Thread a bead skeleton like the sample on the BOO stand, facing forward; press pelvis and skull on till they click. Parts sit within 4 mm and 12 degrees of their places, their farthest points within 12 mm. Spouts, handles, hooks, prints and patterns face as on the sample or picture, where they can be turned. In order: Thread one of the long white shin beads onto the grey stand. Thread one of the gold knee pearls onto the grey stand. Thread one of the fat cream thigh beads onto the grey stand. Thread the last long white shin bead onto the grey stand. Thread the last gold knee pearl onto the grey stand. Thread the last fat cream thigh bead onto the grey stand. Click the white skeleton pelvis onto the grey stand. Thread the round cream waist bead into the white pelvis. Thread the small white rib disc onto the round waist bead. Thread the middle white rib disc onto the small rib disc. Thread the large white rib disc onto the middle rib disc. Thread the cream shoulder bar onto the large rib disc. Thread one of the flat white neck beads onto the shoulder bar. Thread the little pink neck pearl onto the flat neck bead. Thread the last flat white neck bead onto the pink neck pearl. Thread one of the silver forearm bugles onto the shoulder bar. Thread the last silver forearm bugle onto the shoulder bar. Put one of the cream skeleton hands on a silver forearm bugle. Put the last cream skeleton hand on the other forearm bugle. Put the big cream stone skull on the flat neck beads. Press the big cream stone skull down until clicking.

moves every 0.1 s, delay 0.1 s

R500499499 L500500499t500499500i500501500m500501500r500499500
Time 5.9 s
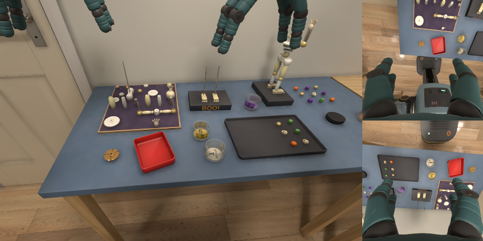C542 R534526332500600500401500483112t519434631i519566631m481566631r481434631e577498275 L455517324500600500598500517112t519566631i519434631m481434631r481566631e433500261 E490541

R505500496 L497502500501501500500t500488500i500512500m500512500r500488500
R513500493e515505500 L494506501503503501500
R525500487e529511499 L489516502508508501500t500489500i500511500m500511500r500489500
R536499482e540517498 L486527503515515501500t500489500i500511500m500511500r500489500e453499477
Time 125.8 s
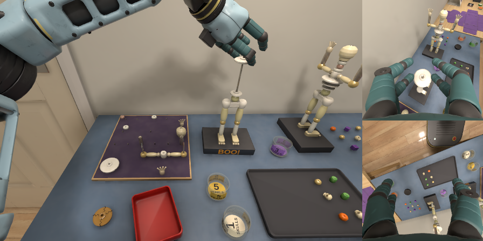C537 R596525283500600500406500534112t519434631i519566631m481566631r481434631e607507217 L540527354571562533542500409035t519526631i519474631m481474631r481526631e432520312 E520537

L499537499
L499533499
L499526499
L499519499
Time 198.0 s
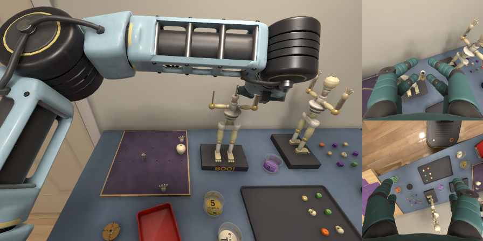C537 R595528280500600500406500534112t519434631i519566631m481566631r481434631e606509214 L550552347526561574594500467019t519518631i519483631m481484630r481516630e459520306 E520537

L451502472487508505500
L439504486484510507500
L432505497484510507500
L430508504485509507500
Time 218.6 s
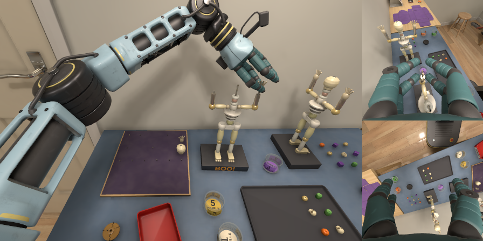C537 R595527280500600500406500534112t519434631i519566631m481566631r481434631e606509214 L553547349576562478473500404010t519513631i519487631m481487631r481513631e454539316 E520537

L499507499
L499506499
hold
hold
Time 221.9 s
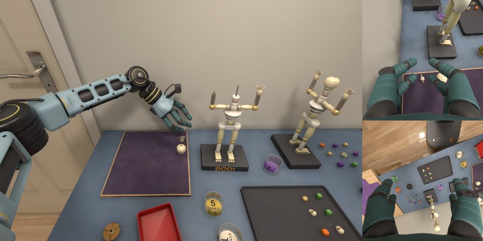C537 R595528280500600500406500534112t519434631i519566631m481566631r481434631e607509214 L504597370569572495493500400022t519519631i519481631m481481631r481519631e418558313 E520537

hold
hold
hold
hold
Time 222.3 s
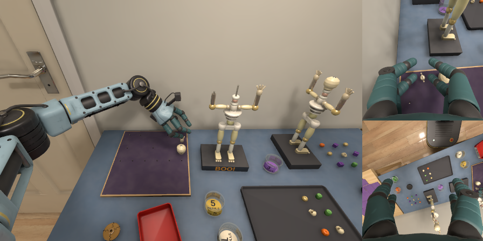C537 R595528280500600500406500534112t519434631i519566631m481566631r481434631e606509214 L503605370569572495493500400022t519519631i519481631m481481631r481519631e417561312 E520537

hold
hold
hold
L501499499
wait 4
L500508499
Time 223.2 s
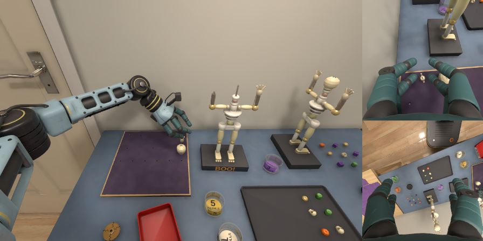C537 R595528280500600500406500534112t519434631i519566631m481566631r481434631e606509214 L503604370569572495493500400022t519519631i519481631m481481631r481519631e418561313 E520537

L500515499
L500520499
L500520499
L500517499
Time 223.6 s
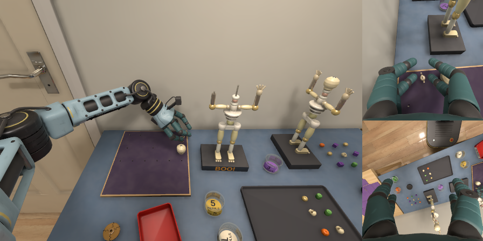C537 R595528280500600500406500534112t519434631i519566631m481566631r481434631e606509214 L504609370569572495493500400022t519519631i519481631m481481631r481519631e418562313 E520537

L500513499
hold
hold
hold
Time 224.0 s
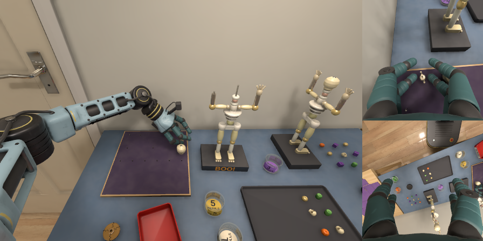C537 R595528280500600500406500534112t519434631i519566631m481566631r481434631e606509214 L504613370569572495493500400022t519519631i519481631m481481631r481519631e418564313 E520537

hold
Lt500495500i500505500m500504500r500496500
L499500499500501499500
Lt500495500i500505500m500505500r500495500
Lt500499500i500501500m500503500r500498500
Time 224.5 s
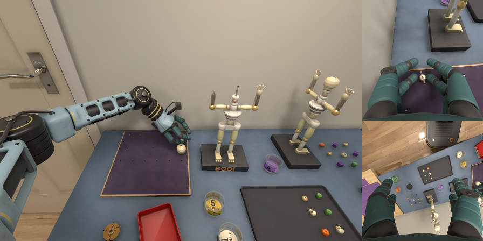C537 R595528280500600500406500534112t519434631i519566631m481566631r481434631e606509214 L504613370569572495492500400014t519515631i519485631m481482631r481516631e418564313 E520537

L500500499500500500500t500497499i500506498m500507498r500495498
Lt500496498i500507497m500508497r500494498
Lm500508497
L500498499i500504499m500506498
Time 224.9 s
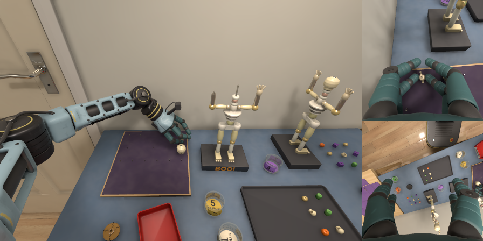C537 R595528280500600500406500534112t519434631i519566631m481566631r481434631e606509214 L504613370570572495492500400007t519512630i519489630m481485631r481513630e418564313 E520537

L500493499t500499500
L500484499
L499471498
L499458495e496482500
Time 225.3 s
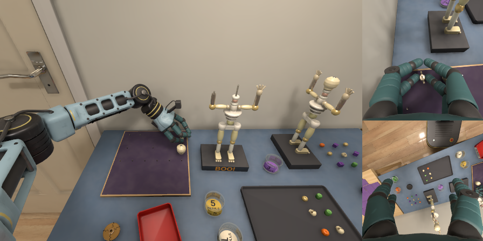C537 R595528280500600500406500534112t519434631i519566631m481566631r481434631e606509214 L504612370569572495492500400001t519510629i519493629m481486630r481512630e418564313 E520537

L498445491t500503502i500494502m500501501r500501501e493477497
L498437486500501500500e491476496
L497433480500502500500e490475494
L498433475500504500500m500502500
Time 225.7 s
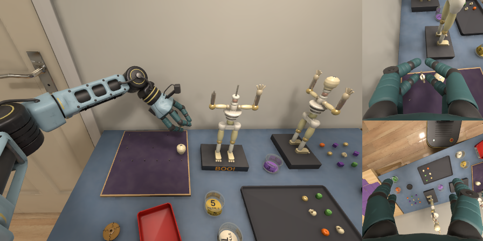C537 R595527280500600500406500534112t519434631i519566631m481566631r481434631e606509214 L503594367569572495492500400007t519512631i519489630m481486631r481514631e416557312 E520537

L499434470500506500500t500501500m500502500
L503435466500508500500m500502500r500499500
L509438464500511500500m500502500r500498500
L516441465499514500500
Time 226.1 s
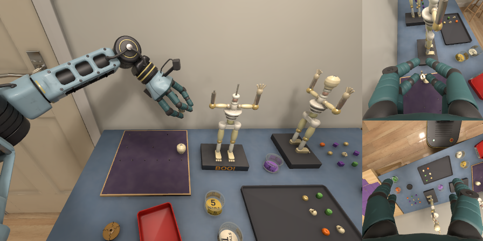C537 R595527280500600500406500534112t519434631i519566631m481566631r481434631e606509214 L503575360569572492487501401009t519513631i519487631m481486632r481514631e413550310 E520537

L527443470499516500500
L536446478499516500500
L541452486500514500500m500502499r500498499e550474513
L542461493500510500500r500497499
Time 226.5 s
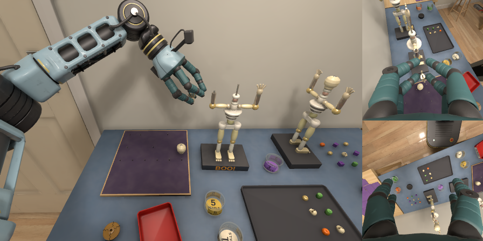C537 R595527280500600500406500534112t519434631i519566631m481566631r481434631e606509214 L512555350566572479470500405010t519513631i519487631m481486632r481514632e420543312 E520537

L536474498500507500500m500503499
L528486501
L517495502m500503499
hold
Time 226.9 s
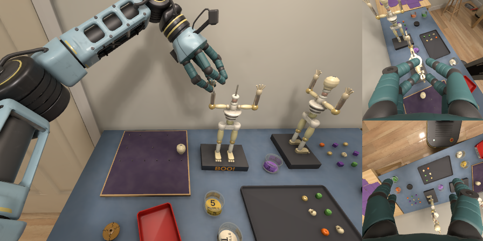C537 R595527280500600500406500534112t519434631i519566631m481566631r481434631e606509214 L522547349564572474463499407010t519513631i519487631m481487632r481514632e435537315 E520537

L502499500501500499500m500503498r500497499
hold
hold
hold
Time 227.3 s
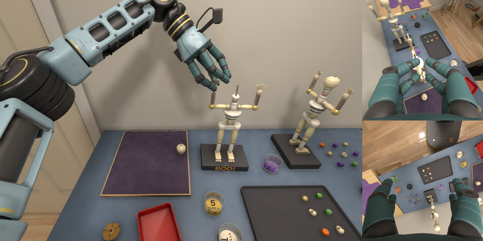C537 R595527280500600500406500534112t519434631i519566631m481566631r481434631e606509214 L524547349564572474462500407010t519513631i519487631m481487631r481514632e437537315 E520537

L499500499r500496498
hold
hold
hold
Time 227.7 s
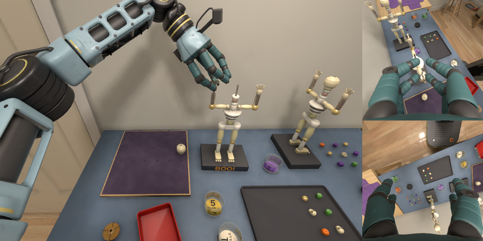C537 R595527280500600500406500534112t519434631i519566631m481566631r481434631e606509214 L524547349564572474462500407010t519513631i519487631m481487631r481513631e437537315 E520537

hold
hold
L500500500497500501500m500503500r500497499
L500500501493500502500
L500501502490500503500
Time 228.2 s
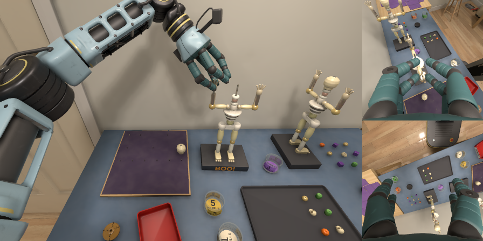C537 R595527280500600500406500534112t519434631i519566631m481566631r481434631e606509214 L524547349564572474462500407010t519513631i519487631m481487631r481513631e437537315 E520537

L500501502488500503500
L500503501491500502500
L500504500
L499506499
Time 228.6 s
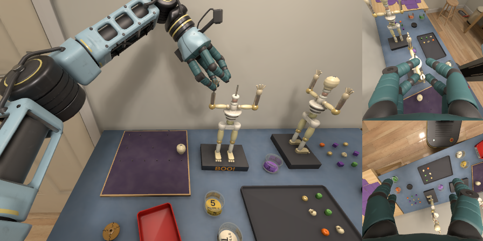C537 R595527280500600500406500534112t519434631i519566631m481566631r481434631e606509214 L524547350562570465462488408010t519513631i519487631m481487632r481513631e442537316 E520537

L499507499m500504498
hold
hold
Lr500497500
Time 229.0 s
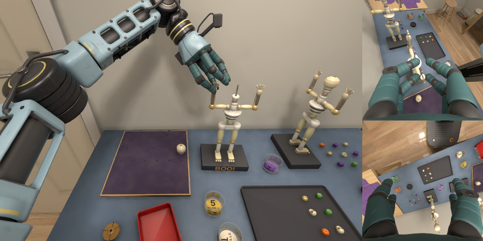C537 R595527280500600500406500534112t519434631i519566631m481566631r481434631e606509214 L524549350562570464463487408010t519513631i519487631m481487631r481513631e442538316 E520537

hold
hold
hold
L499500499
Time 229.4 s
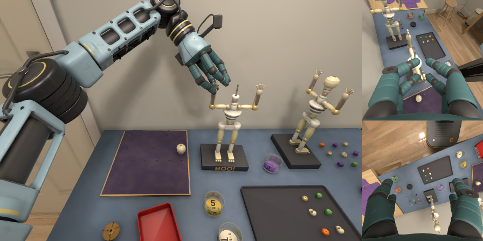C537 R595527280500600500406500534112t519434631i519566631m481566631r481434631e606509214 L524550350562570464463487408010t519513631i519487631m481487631r481514632e442538316 E520537

Lm500503499r500496498
hold
L499500499
hold
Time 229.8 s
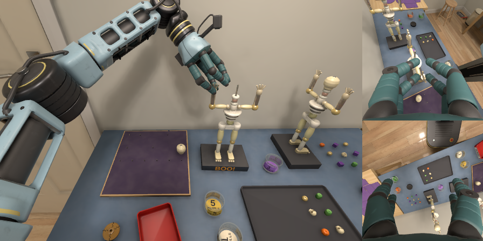C537 R595527280500600500406500534112t519434631i519566631m481566631r481434631e606509214 L524550350562570464463487408010t519513631i519487631m481487631r481513632e442539316 E520537

hold
L498499498507500497500t500506500i500494501m500496500r500503499
L498499496512500495500m500495500r500504499
L497499496512500495500i500495500m500494500r500505499
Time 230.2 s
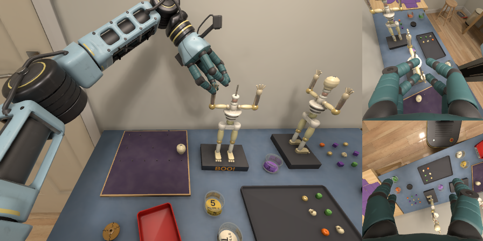C537 R595527280500600500406500534112t519434631i519566631m481566631r481434631e606509214 L524550350562570465463488408012t519514631i519487631m481486631r481514631e441539316 E520537

L497498497i500497500m500496500r500504500
L492495501
L486492504t500505500i500494500m500494500r500507501
L472494510501500502500t500509500i500491500m500491500r500510501
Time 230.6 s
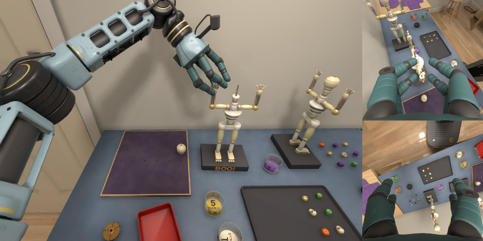C537 R595527280500600500406500534112t519434631i519566631m481566631r481434631e606509214 L524550350565571473462499407021t519519631i519482631m481481631r481518630e436539316 E520537

L460500513502501504500
L456516512504502508500r500505500e482501496
L459533509505503511500e480505496
L469550504505503511500e478512497
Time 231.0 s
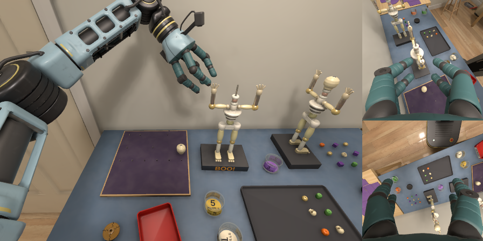C537 R594527280500600500406500534112t519434631i519566631m481566631r481434631e606509214 L513549354563573474462500408038t519528631i519473631m481473631r481527631e432539315 E520537

L478561500503502508500e477519498
L486567499502501505500
L490569498501501503500
L493570498
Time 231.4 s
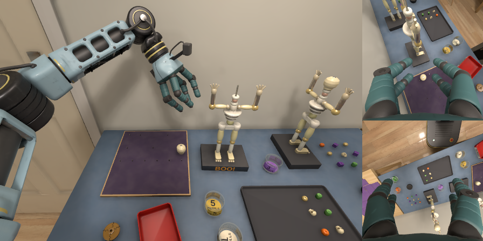C537 R595528280500600500406500534112t519434631i519566631m481566631r481434631e606509214 L505567355555580476460500409039t519528631i519473631m481472631r481528631e424544314 E520537

L495569497
L497565498
L498558498
L498547499
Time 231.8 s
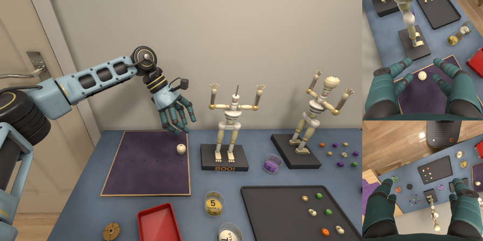C537 R595527280500600500406500534112t519434631i519566631m481566631r481434631e606509214 L503589354554581475459500409039t519528631i519473631m481472631r481528631e420553314 E520537

L499535498
L499521498
hold
hold
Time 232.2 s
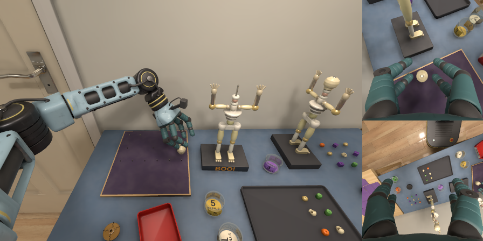C537 R595527280500600500406500534112t519434631i519566631m481566631r481434631e606509214 L503602354554581475459499409039t519528631i519473631m481472631r481528631e419558313 E520537

hold
hold
L501509500e502500501
L502517501501500500500
L502521500
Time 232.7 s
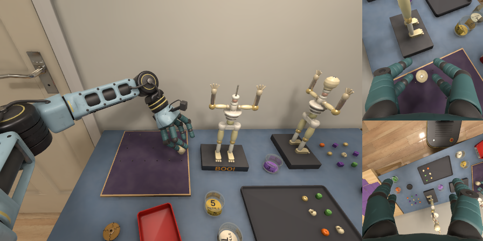C537 R595527280500600500406500534112t519434631i519566631m481566631r481434631e606509214 L503604354554581476459500409039t519528631i519473631m481472631r481528631e419558313 E520537

L501519500t500495500i500506500m500505500r500495500
L500513499
Lt500495500m500505500r500495500
Lt500498499i500503499
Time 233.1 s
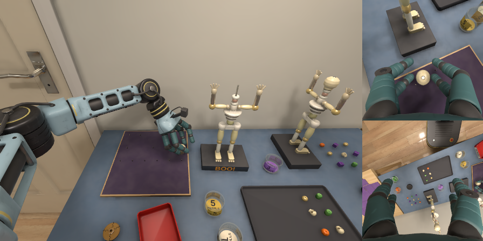C537 R595527280500600500406500534112t519434631i519566631m481566631r481434631e606509214 L503610355554581476459500409032t519525631i519476631m481475631r481525631e420560314 E520537

Lt500495499i500507498m500507499r500493499
Lt500496499m500507498r500493498
Lt500496499i500506498
Lt500501501i500497501m500501500r500499500
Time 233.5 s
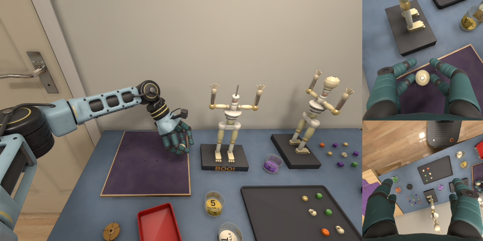C537 R595527280500600500406500534112t519434631i519566631m481566631r481434631e606509214 L503611355554581476459500409022t519520630i519482630m481478631r481522631e420560314 E520537

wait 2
Lt500501500m500502500r500498500
Lm500503500
L500498499r500497500
L500493499i500499500m500503500
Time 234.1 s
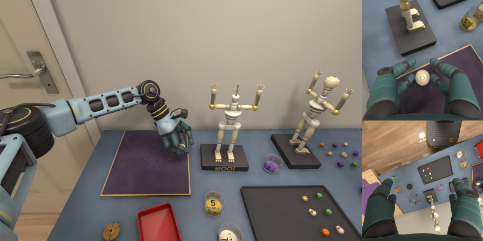C537 R595527280500600500406500534112t519434631i519566631m481566631r481434631e606509214 L503611355554581476459500409025t519521631i519480631m481477631r481523631e420560314 E520537

L500485499
L500471499m500504499r500496499
L500459499
L501446499
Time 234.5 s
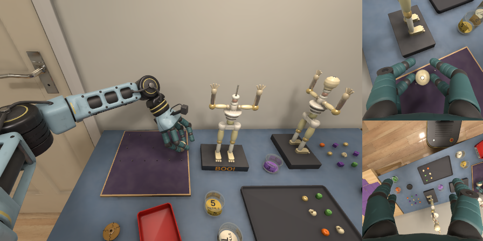C537 R595527280500600500406500534112t519434631i519566631m481566631r481434631e606509214 L503605355554581476459500409026t519521631i519479631m481477632r481523632e420559313 E520537

L501437499m500504499
L503431498e508473501
L504429498500499500500r500495498
L506429498500497500500m500505498
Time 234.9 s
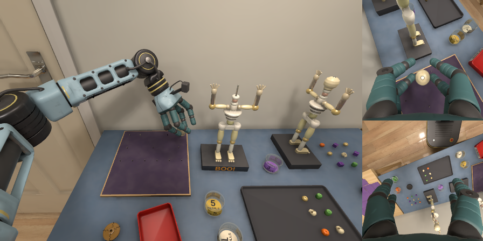C537 R595527280500600500406500534112t519434631i519566631m481566631r481434631e606509214 L504586355554581476459501409026t519521631i519479631m481478632r481522632e420553314 E520537

L507430498500494500500
L510430497500491500500
L512431497500487500500
L516433496500480500500m500505499r500495499e513468495
